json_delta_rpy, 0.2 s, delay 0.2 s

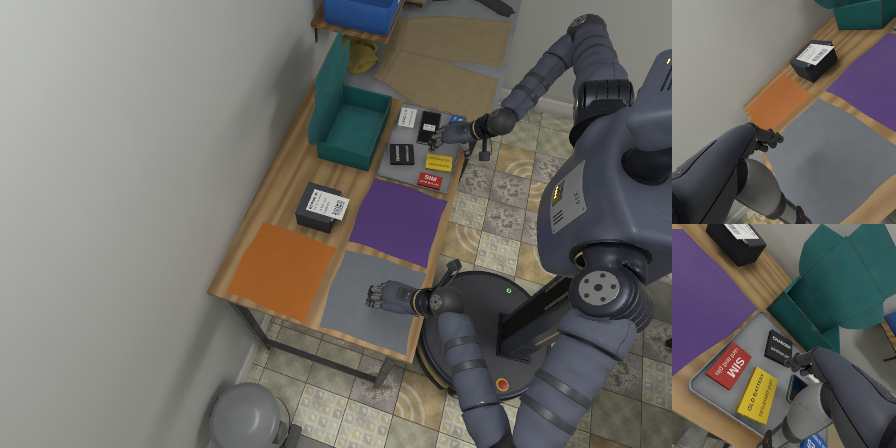R 330 -342 92, -2 -16 -99, 100 -8 0, 96, tips 15 -12 123, 21 106 124, 4 106 125, -13 107 122, -28 104 102. L 409 200 134, 0 0 -100, -97 26 0, 96, tips 15 12 123, 21 -106 124, 4 -106 125, -13 -107 122, -28 -104 102. Base. Camera 462 558 1217, 12 -44 -89, -97 -24 -1

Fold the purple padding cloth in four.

{"right": {"position": {"x": 0.9, "y": 41.3, "z": -4.4}, "rotation": {"roll": 2.7, "pitch": 0.2, "yaw": 4.2}}}
